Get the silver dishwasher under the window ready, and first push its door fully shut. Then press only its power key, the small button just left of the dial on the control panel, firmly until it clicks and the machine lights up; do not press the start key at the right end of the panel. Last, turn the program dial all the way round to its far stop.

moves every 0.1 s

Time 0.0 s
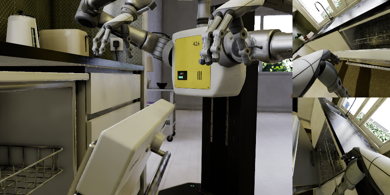C504 R473482500500600500418500443104t509490633i525612635m507613635r489613631e435432578 L542492406500600500583500556104t509510633i525388635m506387635r489387631e643477433

R500499501 L500499501
Lt501495501i500497499m500499500
Lt504473505i501484493m500490499r500496499
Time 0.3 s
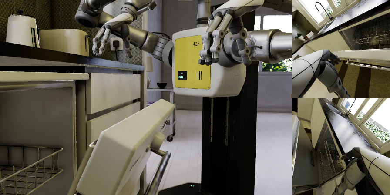C504 R473482500500600501418500443104t509490633i525612635m507613635r489613631e435432578 L542492406500600500583500556104t509509633i525387635m506387635r489387631e643477433

Lt511435500i503469481m499475495r498487496
Lt517408479i503465474m499463487r495468484
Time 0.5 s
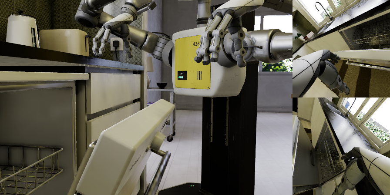C504 R473482500500600501418500443104t509490633i525612635m507613635r489613631e435432578 L542492406500600500583500556091t513480638i526371627m506375634r488381630e643477433

Lt517417465i503475479m498462478r494469482
Lt511451470i501488488m499479486r495474480
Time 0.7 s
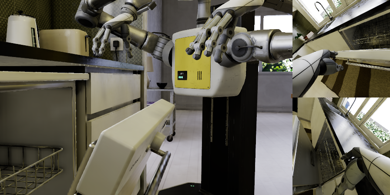C504 R473482500500600500418500443104t509490633i525612635m507613635r489613631e435432578 L542492406500600500583500556051t525417620i528352612m505347622r484357617e643477433

Li501495494m499490491r497490491
Lt502493493i498502502m500498498r499497497
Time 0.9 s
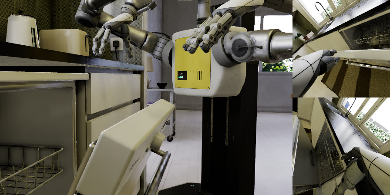C504 R473482500500600500418500443104t509490633i525612635m507613635r489613631e435432578 L542492406500600500583500556040t529399605i529348608m505339615r482346608e643477433

Lt499504499i492527521m499524516r500513511
Lt497521498i490562531m499582517r503558522
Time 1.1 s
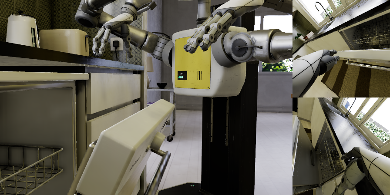C504 R473482500500600500418500443104t509490633i525612635m507613635r489613631e435432578 L542492406500600500583500556032t530397603i525355615m504344619r481350612e643477433

Lt494542490i493587521m501607478r506598495
Lt494546484i498570505m503577451r507589452
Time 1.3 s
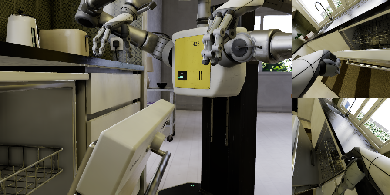C504 R473482500500600500418500443104t509490633i525612635m507613635r489613631e435432578 L542492406500600500583500556000t526420605i517405638m504423628r484411628e643477433

Lt496532483i501538498m502530458r505546447
Lt499513491
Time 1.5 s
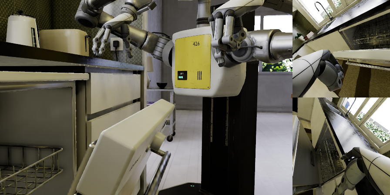C504 R473482500500600500418500443104t509490633i525612635m507613635r489613631e435432578 L542492406500600500583500556000t523447590i518441637m506451588r489457582e643477433

Lt500503497i500503499m500502493r500501493
Lt500502498i500506498m500500494r500499495
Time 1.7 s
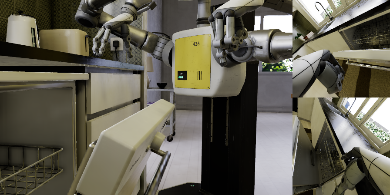C504 R473482500500600500418500443104t509490633i525612635m507613635r489613631e435432578 L542492406500600500583500556000t523450589i518443636m506453586r489457576e643477433

L496500497503497503500r500499496
L490502491507491506500
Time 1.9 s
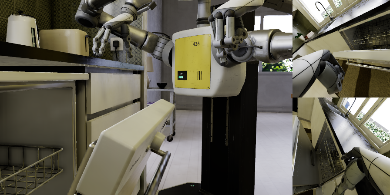C504 R473482500500600500418500443104t509490633i525612635m507613635r489613631e435432578 L541492405498600502581500558000t523452587i518448635m506453581r489456572e643478433

L486506486509488508500
L485509484510487510500
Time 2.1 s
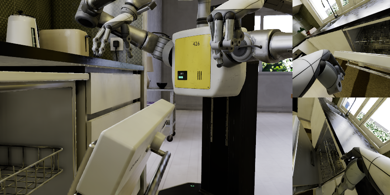C504 R473482500500600500418500443104t509490633i525612635m507613635r489613631e435432578 L538493402492599509576500565000t523452587i519448634m506453580r489456572e642477432

L485513484510487510500
L485517484510487510500
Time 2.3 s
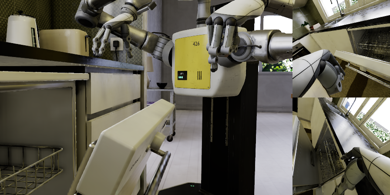C504 R473482500500600500418500443104t509490633i525612635m507613635r489613631e435432578 L534496399484597516569500572000t523452587i519449634m506453580r489456572e640480431

L486520485510487510500
L486522485510487510500
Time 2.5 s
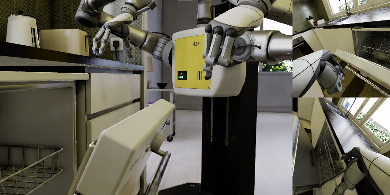C504 R473482500500600500418500443104t509490633i525612635m507613635r489613631e435432578 L530501395475594521562498579000t523452587i519449634m506453580r489456572e639483431

L486524484510487510500
L486526485510486510500
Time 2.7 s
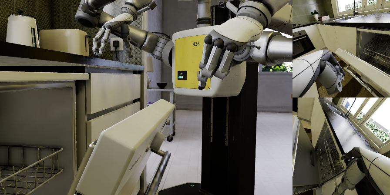C504 R473482500500600500418500443104t509490633i525612635m507613635r489613631e435432578 L527506392466590526554496584000t523452587i519449634m506453580r489456572e637489431

L487527486510486510500
L487528486510487510500
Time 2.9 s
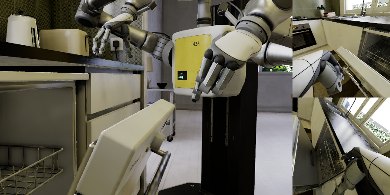C504 R473482500500600500418500443104t509490633i525612635m507613635r489613631e435432578 L524512388457585529546493589000t523452587i519449634m506453580r489456572e635495431

L487528487510487510500
L487528488510487510500
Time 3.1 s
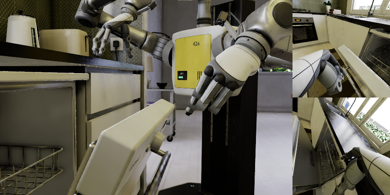C504 R473482500500600500418500443104t509490633i525612635m507613635r489613631e435432578 L520518385448579531538488592000t523452587i519449634m506453580r489456572e633502432

L487527489510486510500
L487526490510486510500
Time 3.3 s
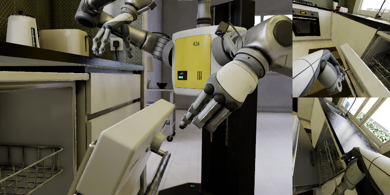C504 R473482500500600500418500443104t509490633i525612635m507613635r489613631e435432578 L518523383441574532532485594000t523452587i519449634m506453580r489456572e630510433

L487525492510487509500
L487523493510487509500
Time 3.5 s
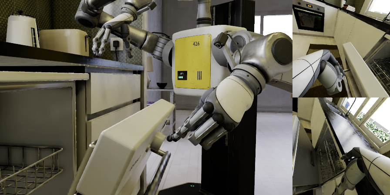C504 R473482500500600500418500443104t509490633i525612635m507613635r489613631e435432578 L514529380431566531522478595000t523452587i519449634m506453580r489456572e627517435

L487520495510486510500
L487518496510486510500
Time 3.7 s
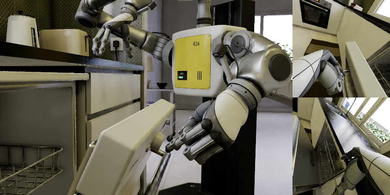C504 R473482500500600500418500443104t509490633i525612635m507613635r489613631e435432578 L511534378424558529514471595000t523452587i519449634m506453580r489456572e624524438

L487514498510487509500
L487510500510487509500
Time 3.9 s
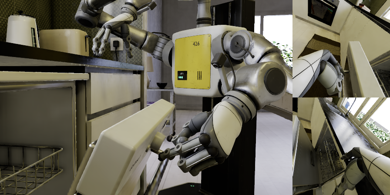C504 R473482500500600500418500443104t509490633i525612635m507613635r489613631e435432578 L508536377419552526508466594000t523452587i519449634m506453580r489456572e620530440

L487505502510488509500
L485500503509490508500
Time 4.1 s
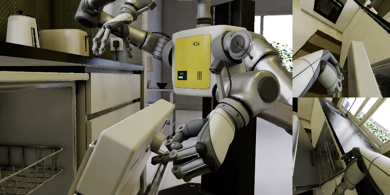C504 R473482500500600500418500443104t509490633i525612635m507613635r489613631e435432578 L504538377412542521501457590000t523452587i519449634m506453580r489456572e616535443

L482494505506493506500
L479489506504496504500
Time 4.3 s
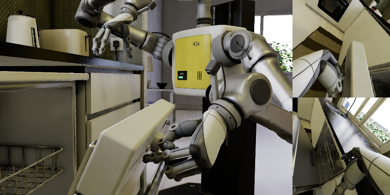C504 R473482500500600501418500443104t509490633i525612635m507613635r489613631e435432578 L500537378409537518498453588000t523452587i519449634m506453580r489456572e611538444

L473485507504498503500i500502500
L463481508504499503500
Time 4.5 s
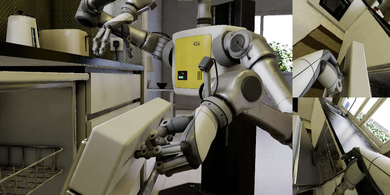C504 R473482500500600501418500443104t509490633i525612635m507613635r489613631e435432578 L496535379408534517497450586000t523452587i518448635m506453580r489456572e607539444

L457479509504499504500i500501500
R500500502 L454479511505499505500
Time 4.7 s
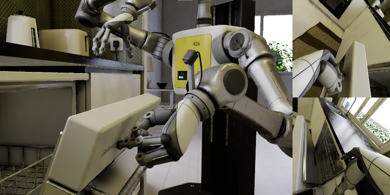C504 R473482500500600501418500443104t509490633i525612635m507613635r489613631e435432578 L487531380407531517498446584000t523452587i519449634m506453580r489456572e599539442

L452479511505499505500i500499500
L451481511505499504500
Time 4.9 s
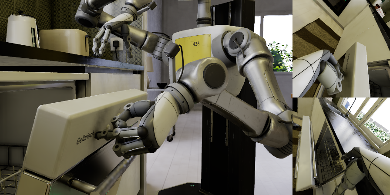C504 R473482500500600501418500443104t509490633i525612635m507613635r489613631e435432578 L477527382405527518499443582000t523452587i518448635m506453580r489456572e589539441

L451483511505498504500i500501500e455494498
R500499502 L450484512506499505500i500498501
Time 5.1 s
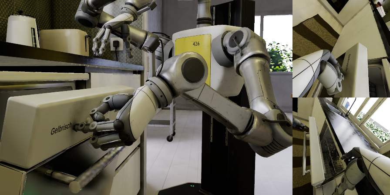C504 R473482500500600501418500443104t509490633i525612635m507613635r489613631e435432578 L467524384404524518500439579000t523452587i518448634m506453580r489456572e580538441

L450486512506499505500i500499501
L450488512505499505500i500501500
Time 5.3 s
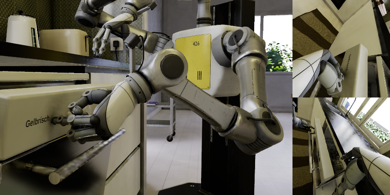C504 R473482500500600501418500443104t509490633i525612635m507613635r489613631e435431578 L456521386404519518501435576000t523452587i518447635m506453580r489456572e570536441

L453490511505499504500i500502499
L457492510505499504500
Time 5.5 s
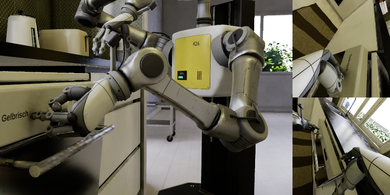C504 R473482500500600501418500443104t509490633i525612635m507613635r489613631e435431578 L446519388403515518503432574000t523452587i518448635m506453580r489456572e561535443

L465494509504499503500
L473495508502500503500
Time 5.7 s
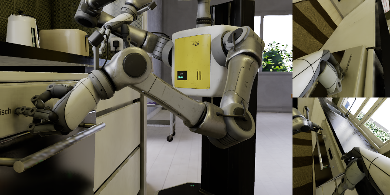C504 R473482500500600501418500443104t509490633i525612635m507613635r489613631e435431578 L437518389402512518504430571000t522452587i519450634m506453580r489456572e554533444

L484497505501500502500
hold
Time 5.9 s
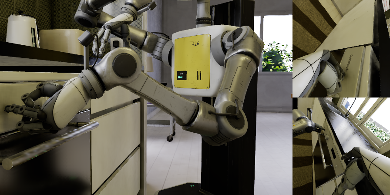C504 R473482500500600500418500443104t509490633i525612635m507613635r489613631e435431578 L433518390402510519506429570000t522453587i519451634m506453580r489456572e551532445

hold
R500499501
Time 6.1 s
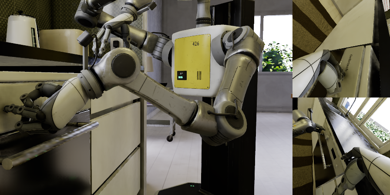C504 R473482500500600500418500443104t509490633i525612635m507613635r489613631e435431578 L433518390402510518506429570000t522453587i519451634m506453580r489456572e551532445

hold
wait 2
L501498501
